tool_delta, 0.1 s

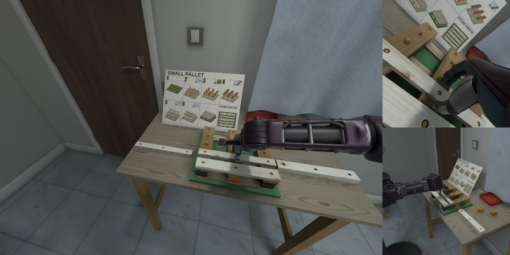R 165 404 359, 0 100 0, 20 0 98, 37, tips 13 14 104, 20 64 106, 5 64 105, -8 34 55, -18 32 50. Base. Camera 485, 0 62 79, 100 0 0

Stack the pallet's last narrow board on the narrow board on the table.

R500500509500500500490t500506499i500496499m500497500r500500500l500501500 B500500500
